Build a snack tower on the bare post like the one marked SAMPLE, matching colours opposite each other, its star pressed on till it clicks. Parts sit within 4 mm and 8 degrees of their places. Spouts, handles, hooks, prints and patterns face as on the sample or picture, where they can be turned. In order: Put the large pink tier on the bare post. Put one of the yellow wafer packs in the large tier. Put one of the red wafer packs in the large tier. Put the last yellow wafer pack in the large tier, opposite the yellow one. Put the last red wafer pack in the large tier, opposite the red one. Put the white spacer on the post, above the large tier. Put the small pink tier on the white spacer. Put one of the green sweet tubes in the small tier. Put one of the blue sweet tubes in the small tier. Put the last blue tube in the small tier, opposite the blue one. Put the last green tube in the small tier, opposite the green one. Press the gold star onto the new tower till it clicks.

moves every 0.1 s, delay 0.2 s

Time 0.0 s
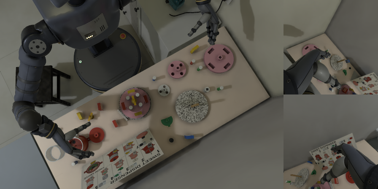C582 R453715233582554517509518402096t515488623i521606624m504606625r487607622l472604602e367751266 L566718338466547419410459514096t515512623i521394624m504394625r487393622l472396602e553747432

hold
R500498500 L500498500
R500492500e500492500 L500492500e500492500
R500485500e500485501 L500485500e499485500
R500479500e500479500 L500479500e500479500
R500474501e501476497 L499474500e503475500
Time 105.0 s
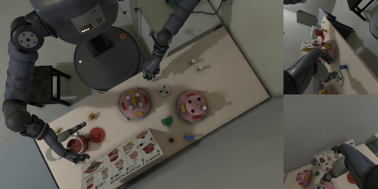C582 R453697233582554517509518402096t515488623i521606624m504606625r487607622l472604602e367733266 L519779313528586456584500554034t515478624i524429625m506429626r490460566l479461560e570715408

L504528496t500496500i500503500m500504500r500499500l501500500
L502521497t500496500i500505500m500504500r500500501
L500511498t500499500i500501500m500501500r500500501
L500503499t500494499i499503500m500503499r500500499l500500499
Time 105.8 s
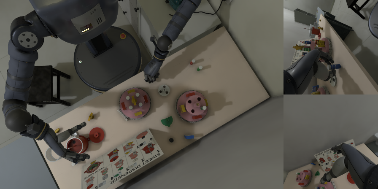C582 R453697233582554517509518402096t515488623i521606624m504606625r487607622l472604602e367733266 L520790310528586456584500554020t515470624i524434625m506435625r490460565l479461559e568721406

Lt500499501m500504501
Lt499498500i500504500m500504500
Lt500497500m500505500
Lt500501500i500504500m500505500
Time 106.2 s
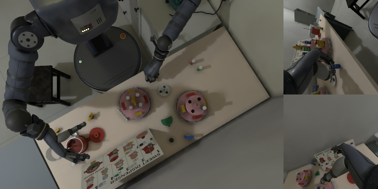C582 R453697233582554517509518402096t515488623i521606624m504606625r487607622l472604602e367733266 L520790310528586456584500554014t515468624i524439625m506440625r490460566l479461560e568721406

Lt500497499i500500499m500501499l500500499
Lt501492498i499501499m500502498r500500498l500499498
Lt501487497i499503499m500503498r500500497l501500497
L500498500r500500497l501499497
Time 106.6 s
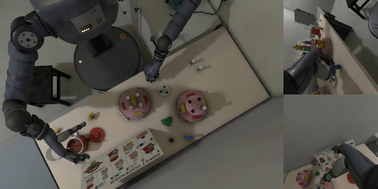C582 R453697233582554517509518402096t515488623i521606624m504606625r487607622l472604602e367733266 L520790310528586456584500554013t515468624i524440625m506442625r490460566l478461559e568721406

L500489500i499506498m499505498r500500497
L500479500m499506497r500500497l501500498
L500476500r500500497l500500498e505485500
L500480500r500500497l500500498
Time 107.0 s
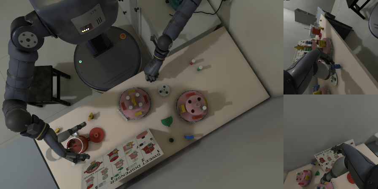C582 R453697233582554517509518402096t515488623i521606624m504606625r487607622l472604602e367733266 L520785310528585456584500554011t515467624i523440625m506442625r490460562l479460556e569718406

L500489500
Lm500505498r500499497l500499498
hold
hold
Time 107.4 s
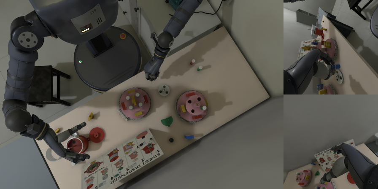C582 R453697233582554517509518402096t515488623i521606624m504606625r487607622l472604602e367733266 L520780311528586456584500554011t515467624i523440625m506442625r490459558l479460553e570715406

L509490496501503500500r499499499l500499498
L519480493501506500500
L525478490501509501500
L528482488501511501500t500490497r500499499
L532482486501513500500e502491496
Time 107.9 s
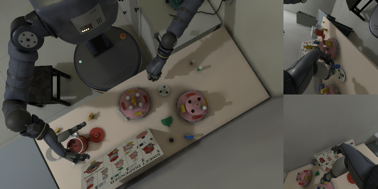C582 R453697233582554517509518402096t515488623i521606624m504606625r487607622l472604602e367733266 L525775309525586456587499549011t515467624i523440625m506442625r490458557l478458551e572708406

L537481484502515500500e501500493
L539480482502518500500e502501486
L541480480501519500500e503500478
L542482480501518501500
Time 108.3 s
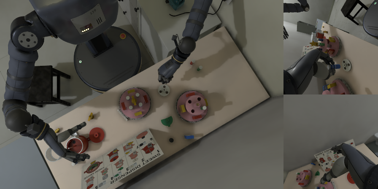C582 R453697233582554517509518402096t515488623i521606624m504606625r487607622l472604602e367733266 L538768303517587454594499533011t515467624i523440625m506442625r490458556l478458551e573705405

L543484479501518500500
L544486478501518499500
L544490477502517499500
L541494477502516499500
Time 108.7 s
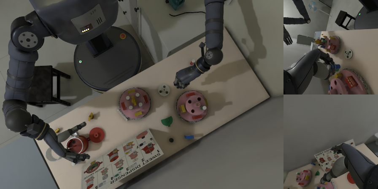C582 R453697233582554517509518402096t515488623i521606624m504606625r487607622l472604602e367733266 L558759293502588452600499502011t515467624i523440625m506442625r490458556l478458551e573706388

L533500480501513499500
L525506483501509499500e488497457
L515511487
L507512491
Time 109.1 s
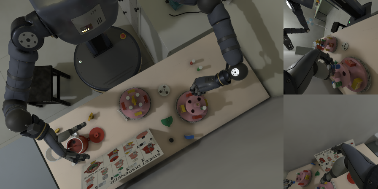C582 R453697233582554517508518402096t515488623i521606624m504606625r487607622l472604602e367733266 L574757284491588454598500480011t515467624i523440625m506442625r490458556l478458551e570706366

L503509497
hold
L500501501500500499500
hold
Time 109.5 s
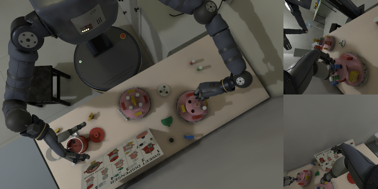C582 R453697233582554517509518402096t515488623i521606624m504606625r487607622l472604602e367733266 L577761281491589455598499478011t515467624i523440625m506442625r490458556l478458551e568707361

L500500500
hold
L500502499499500501500
L500504498
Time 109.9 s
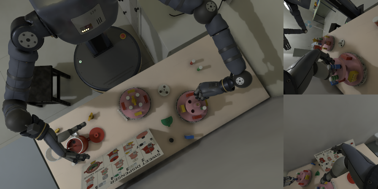C582 R453697233582554517509518402096t515488623i521606624m504606625r487607622l472604602e367733266 L577761281491589455598498478011t515467624i523440625m506442625r490458556l478458551e568707361

L500504498499500501500
L500503499
L500504500
L500505500
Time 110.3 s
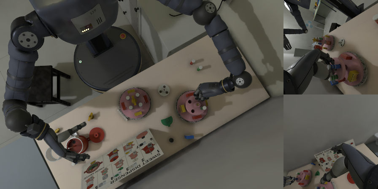C582 R453697233582554517509518402096t515488623i521606624m504606625r487607622l472604602e367733266 L577763280490588454598499478011t515467624i523440625m506442625r490458556l478458551e567708360

L500504500
hold
hold
L499502500
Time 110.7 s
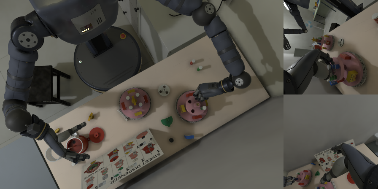C582 R453697233582554517509518402096t515488623i521606624m504606625r487607622l472604602e367733266 L577765280490588453598499478011t515467624i523440625m506442625r490458556l478458551e567709360

L500504500
L500505500500501500500
L501505501500502500500
L501504501
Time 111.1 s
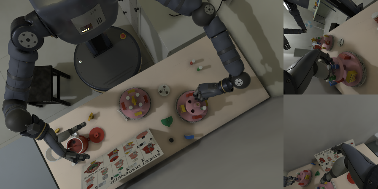C582 R453697233582554517509518402096t515488623i521606624m504606625r487607622l472604602e367733266 L576766280490588454597499478011t515467624i523440625m506442625r490458556l478458551e566710360

hold
hold
hold
Rr500499500
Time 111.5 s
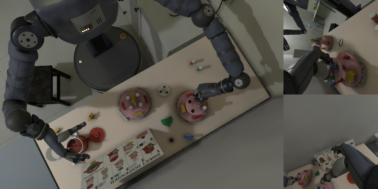C582 R453697233582554517509518402096t515488623i521606624m504606625r487607622l472604602e367733266 L577767280489588454597499477011t515467624i523440625m506442625r490458556l478458551e566710359

Ri501500500m501500500r500480501l501492504
Ri502500500m502500500r501448487l503463506
Ri502500500r502438457l507439486
Rr502459447l506448460
